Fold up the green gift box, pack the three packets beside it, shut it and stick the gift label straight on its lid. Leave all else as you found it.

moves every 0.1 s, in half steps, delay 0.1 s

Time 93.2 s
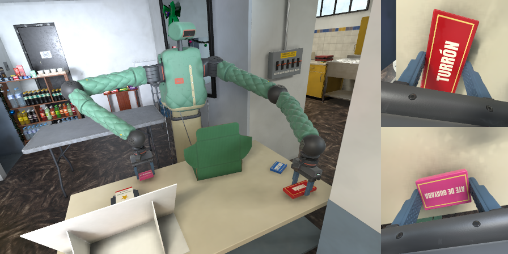C523 R424664476507599486408501460074e322549541 L608664431486599495465500594060e625588561

R501484502 L499484504
Re519498481
R502498499 Le476498478
hold
hold
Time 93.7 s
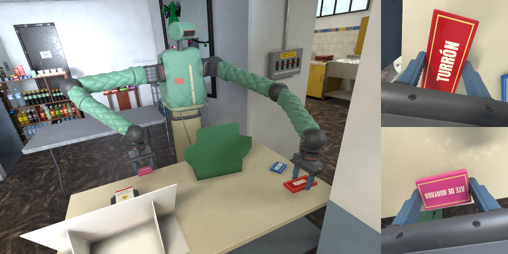C523 R424659476507599486408501461074e322547541 L608659431486599495465500594060e626586561

hold
hold
R499496504 L501496504
R497496505 L501496504
hold
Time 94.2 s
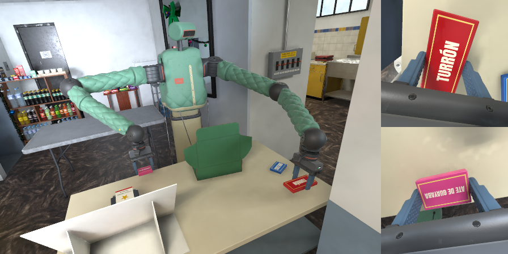C523 R423658476507599486408501461074e322547542 L608658432486599495465500594060e626585561

hold
hold
L490470514
L476440524
L468410531500496500500
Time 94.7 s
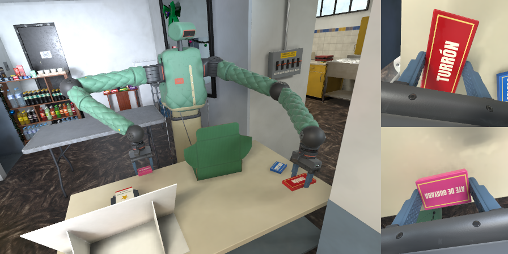C523 R423658476507599486408501461074e321547542 L606652434486599494465500594060e630583564

L466390538500488500500e519464507
L474378536501480502500e519456507
R501496502 L484376535501472502500e517458507
L485384547501464502500e525462519
L481398567501460502500
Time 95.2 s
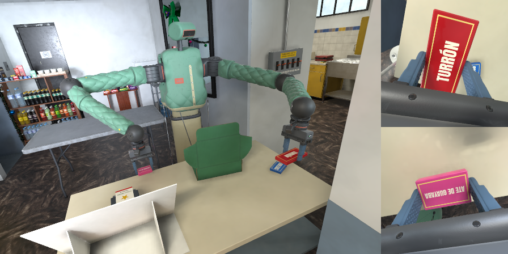C523 R423658477507599486408501461074e321547542 L599625442487599491449501586060e638574570

L477430593501460502500
L470462612501462502500
L467488622503464501500e541506563
L464504625503464501500e536506560
L458516620503464501500e530508556
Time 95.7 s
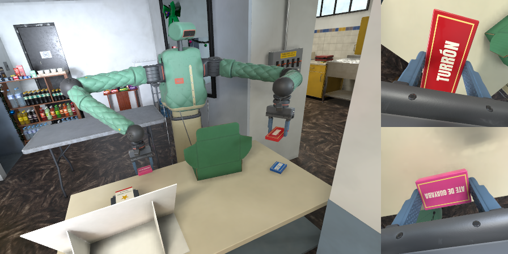C523 R423658477507599486408501461074e321547542 L591613473491599487419501559060e655569593

L452526614501464502500e524512549
L446536607501464502500
L438544603503462501500
L424550585502462499500
L409550558500460500500
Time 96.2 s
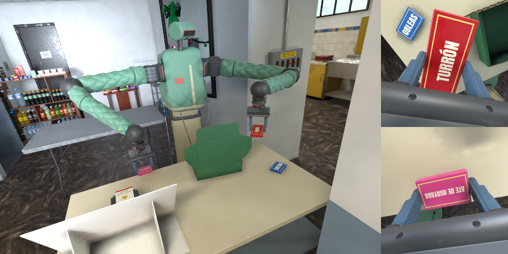C523 R423658477507599486408501461074e321547542 L575624500496599484404501527060e660574604

L394548523501460502500e460538433
L389544493501462502500
L387540475500464500500
L387544468500466500500
L402554468500470500500
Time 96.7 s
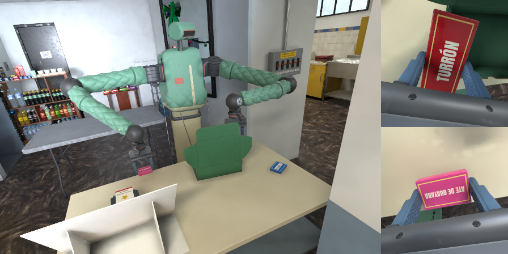C523 R423658476507599486408501461074e322547541 L545637498502599485400500491060e645586582

L420574473500476500500e426554431
L454594479498484501500e446554462
L484608488e465554488
L501592496e479544500
L504566499498500501500
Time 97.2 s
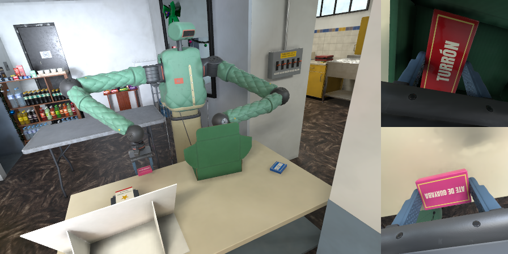C523 R423658477507599486408501461074e322547542 L532661493504599485403501478060e634597574

L504536499
L503518501500500500510
hold
hold
hold
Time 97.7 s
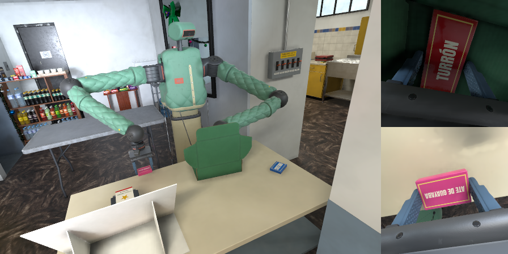C523 R423658477507599486408501461074e321547542 L532668492504599485403500478070e632602575

L503498503
hold
hold
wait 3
L503498501
hold
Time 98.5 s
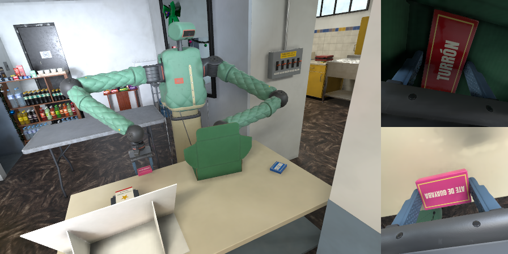C523 R423658477507599486408501461074e322547542 L532668492504599485403500478070e632602575

hold
L501498502
hold
R503492503 L501492502
R516472505 L501468504
R533450511 L502436506
R554430517500502500500 L506406511e509462489
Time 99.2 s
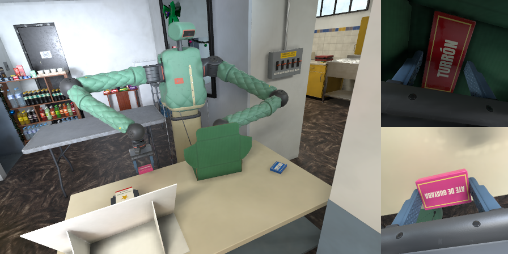C523 R426653477507599486408501461074e322545541 L532662492504599485403500478070e633599575

R576422520 L512386517500498500504e513450489
R594446525501504502500e564476444 L532386528500492500500e528452508
R609474526501508502500e583486430 L554396538500486500509e540456527
R618488530500508500500e592496427 L573408546500484500500e550458545
R616494528500506500500e594502433 L585420544500482500506e554462557
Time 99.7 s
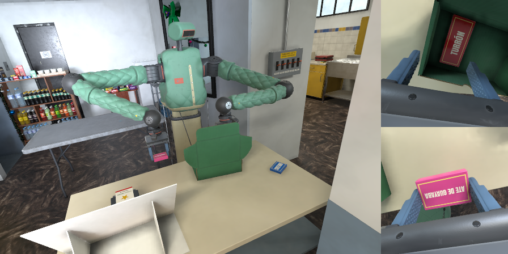C523 R449642483505599486406500465074e334539531 L541635499505599485404500471079e641588578

R615496531500508500500e600504433 L599428527502478499500e552460557
R615494531499508498500e604506438 L606436504502476499505e543460551
R614494529499508498500e610506442 L607448474500478500500
R612496530500508500500e611510446 L605462454500478500506
R612494530500508500500e615512451 L603472442500478500500
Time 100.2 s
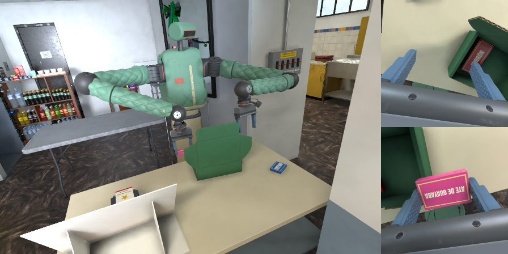C523 R484641491504599486404500473074e366539512 L572618498508599486413500450096e655576595

R612498528499508498500e616514457 L600484437500478500506
R598524524499506498500e604530465 L581530445499476498500
R574552516499504498500e590548474 L554572453499476498505
R540584506e565562481 L530602463499478498500
R511600496 L519614473499480498500
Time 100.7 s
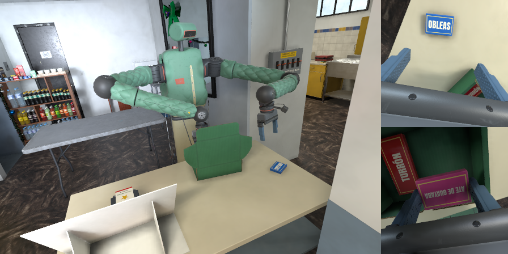C523 R508650496503599485402500478074e387543505 L592627484510599489425500434107e656577597

R496586495 L526614481497486499500
R494564500 L541610485497492499500
R496532501 L545580490
R499516503498500501510e514516498 L534552495
Re516504497 L518526498
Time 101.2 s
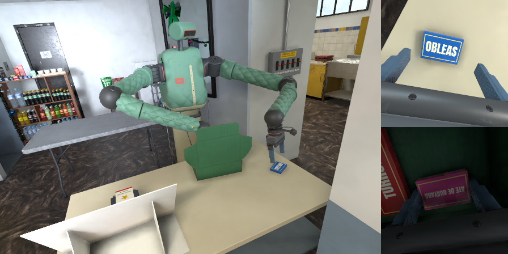C523 R508668495504599485402500478074e393557504 L602654479512599489431500427107e654587598

L504506501500500500500
R496498501
hold
hold
hold
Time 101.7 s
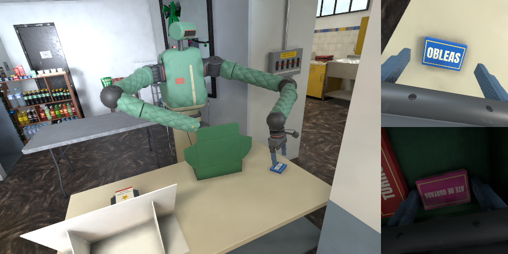C523 R508669495504599485402500478084e393556503 L603657479512599489431500427107e654588598

hold
hold
hold
R496498501 L494496502
R494498500 L492496501
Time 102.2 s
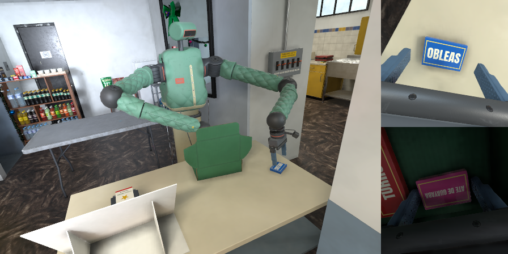C523 R508668495504599485402500478084e394556503 L603657479512599489431500427107e654588598

hold
hold
hold
R499466503 L503516503e492506488
R497430505 L506536505500498500500
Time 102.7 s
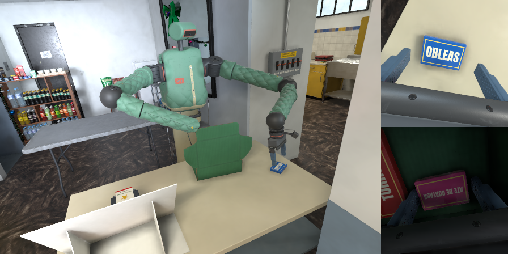C523 R508668495503599485402500478084e393556503 L603657479511599489431500427107e653588598

R494396506e486450502 L503542503e490512488
R485376505503496501483e477434507 L501544504e483526485
R456386493505476503500e450436516 L499532503e484528488
R421404477510458505464e424448524 L497524503500500500471e485522486
R399420467513448507500e412464532
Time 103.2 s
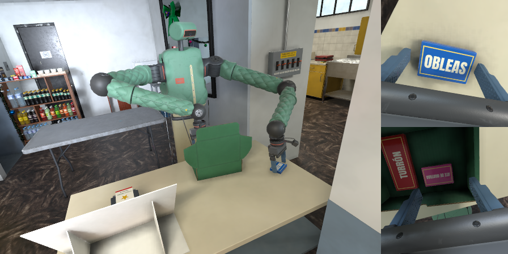C523 R499638493504599489408499462057e378537508 L604669479511599490432500427101e652592598

R392430463515440508479e412476534 L496500501
R396434455513432508500e424482532
R411434451511426507500e446480528
R438440444506418505500e472486517 L501498502
R462442439503414503503 L501496502499500498490
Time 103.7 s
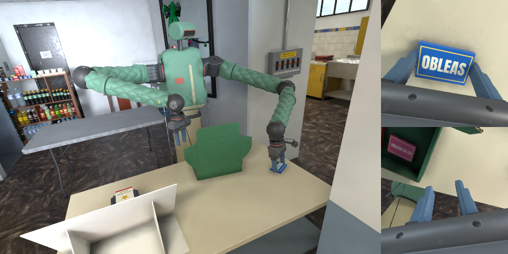C523 R474620480501600500452501412036e358530517 L604669479511599490432500427084e652592598

R473444435503412501500 L501484502
R476448438500416500500e507500496 L499468503
R479458452500432500500e511496494 L498446501
R482468468500452500500 L496436501
R489484485500474500500 L497454503
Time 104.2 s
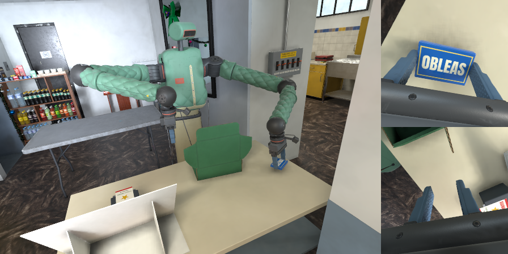C523 R469608465500600502519502402039e356528519 L604660479512599489432500427084e653589598

R495494497
hold
L498498501
hold
hold
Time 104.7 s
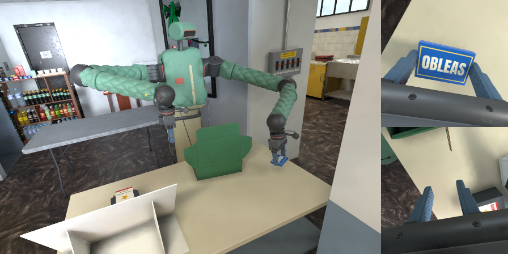C523 R469608464500600502522502402039e356528518 L604658479512599490432501427084e654588598

L482470504
L463442508
L443426520500502500500e493482479
L431422541500508500500e498480486
L426442572500514500500e506488505
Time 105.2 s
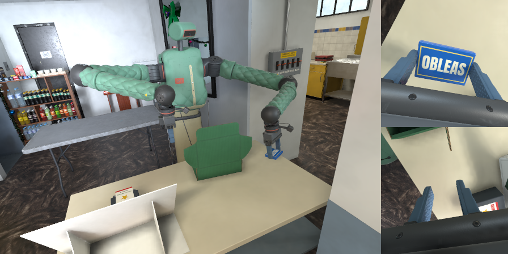C523 R468608464500600502522502402039e356528518 L595646482512599489431500428084e654585597

L430474596501518502500e510498520
L426490599501522502500e508504518
L414494586503524501500
L399496538502522499500
L381498494502524499500
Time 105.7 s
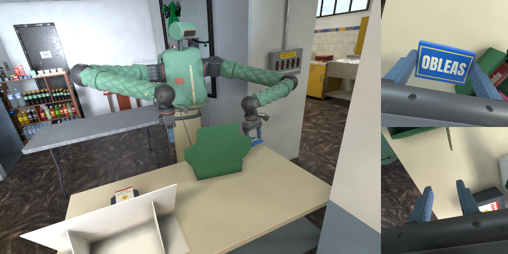C523 R469607465500600502522502402039e356528518 L573641504509599487418500442084e657583603

L376500466502524499500e431526396
L379500456500522500500e428520399
L381496454498520501500e422520401
L379496456498520501500e417520403
L382494458498522501500e412518408
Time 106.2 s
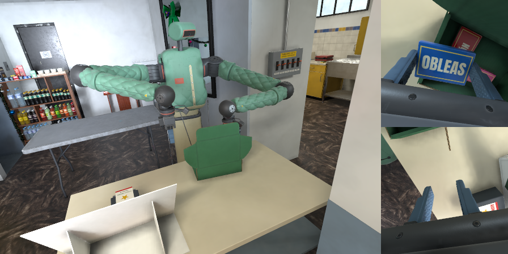C523 R468608464500600502522502402039e356528518 L540641493507599486408501460084e641589579

L386498456500522500500e408518414
L396522457500518500500e412522427
L410550461498516501500e419530444
L445584473499510503500e443544472
L485604486e468552498
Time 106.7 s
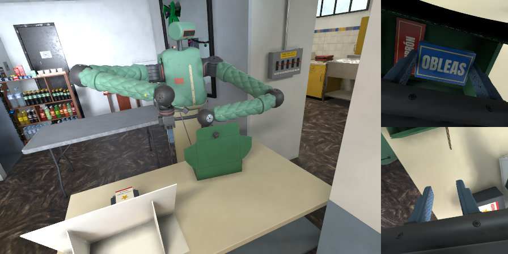C523 R468608464500600502522502402039e356528518 L512649481504599485403501477084e618594558

L503590495498502501500
L506564500
L505538503
L503518503500500500510
L501506502
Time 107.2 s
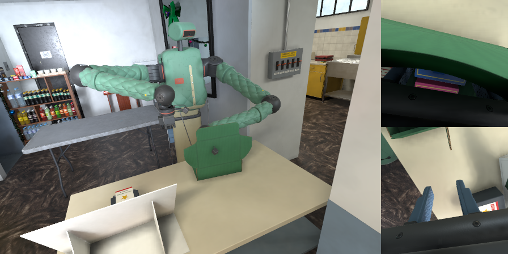C523 R468608464500600502522502402039e356528519 L512668479504599485402501479084e614604559

hold
hold
hold
hold
hold
hold
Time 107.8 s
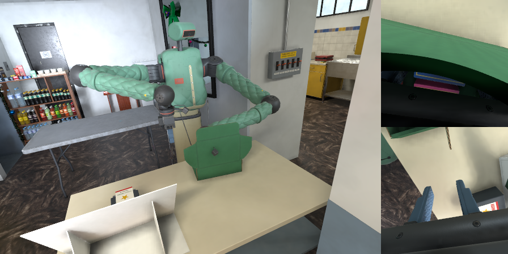C523 R468608464500600502522502402039e356528518 L511669479504599485402501479094e614604559

L505498503
hold
hold
L503496503
hold
hold
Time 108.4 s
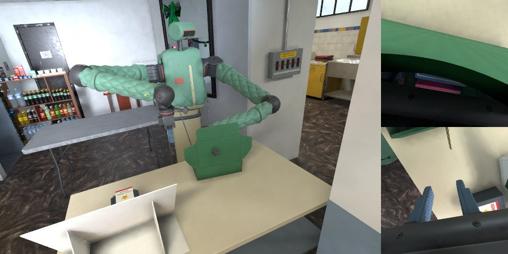C523 R468608464500600502522502402039e356528518 L512669479504599485402501479094e614604559

R505496503 L501472504
R509498503 L500438506
R513498502 L503404510e508460487
R515498502498500501500 L511380515501502502484e515446487
R517498501 L536378526504512501500e535442504
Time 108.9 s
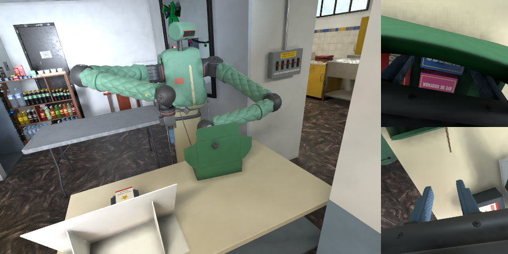C523 R470608464500600502522502402039e358528517 L512654481504599485402500479094e618595558

R520498502 L566396542510524499469e556446524
R520498502 L588414554513532500500e568452543
R519500500 L600424559513536502485e574454556
R517500501497500499500 L608428556511542503500
R517500501 L606432550508548504496
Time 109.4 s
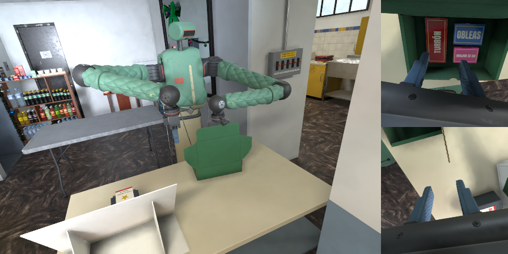C523 R475609463500600501522501402039e362528516 L533628493500600493400501505045e638581572

R515498500 L598448530495558512500
R515500500 L583468503480566523500
R515500502 L572482488472570530500
R517500501 L562486483468570531500e546506586
R515500500 L553490481470566531500
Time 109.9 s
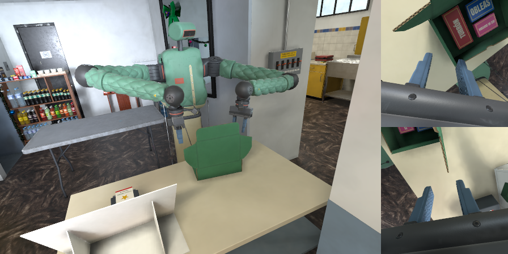C523 R479609463500600501522501402039e365529514 L555618496480597486418491556041e654577594

R510500499 L551490482470564531500
R510500499498500501500 L543492478469560529500
R510500499 L540492468469560529500
R509500501 L527496460476550522500
R506500500499500498500 L503504451487526512500
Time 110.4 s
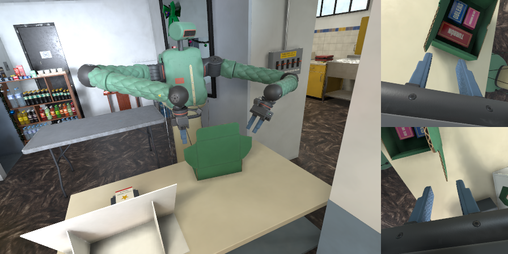C523 R483610463500600500522500402039e369529512 L569616490444581483467496594041e661581610

R504498501e520504491 L486506456
L487500479
hold
L500494506
hold
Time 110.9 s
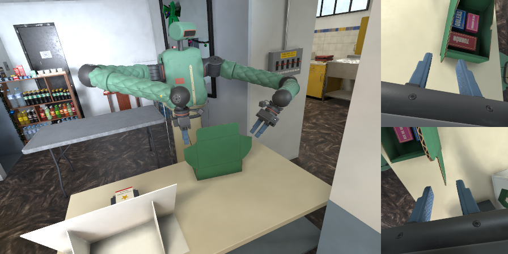C523 R485610462500600500522500402039e370528512 L569618481438577486478500598041e657585604

hold
hold
R496500499 L493498498
R496500499 L493498498
hold
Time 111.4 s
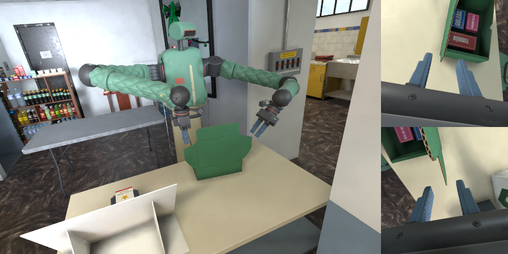C523 R485610462500600500522500402039e370528512 L569618481438577486478500598041e657585604

L497496503
hold
hold
R499524503500502500500 L481518500500498500500e487510479
R501550502500504500495 L467538494500498500493
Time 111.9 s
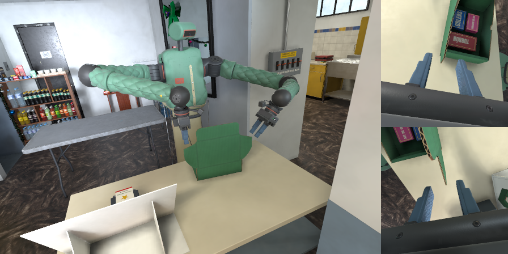C523 R485611462500600499521499402039e370529512 L568618481438577486478500597041e657586603

R499558503 L462542493500498500500
R498548501500500500464 L467534494500498500460
R499524503 L480518498
hold
L495498506
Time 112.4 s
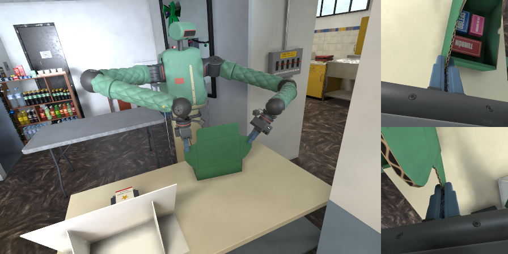C523 R485623462500600500520500402002e371535510 L562627479438577485476500597003e654589601

R499496504500502500500 L495498506500498500500
R498498507500514500500e515500495 L494500506500486500500
R498500513500528500500 L493502511500472500500
R498500521500544500500 L490502516500456500500e512494524
R500500527500558500500 L487502519500444500500e512490525
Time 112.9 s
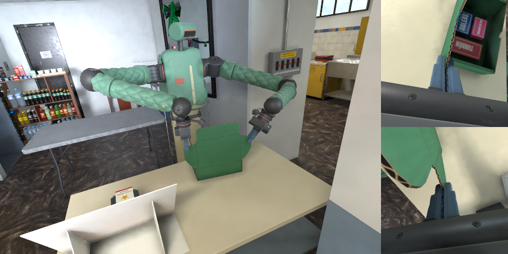C523 R485623464500600500510500400002e371534511 L561627481440577478466500594002e656589604

R503502530500566500500 L483504520500436500500e507508523
R506502532499566498500 L481504519500434500500e492548515
R510502531499566498500 L478504517498436501500e480572509
R512502530497564499500 L476504516496438501500e473566496
R513504529497564497500 L475506514496438501500
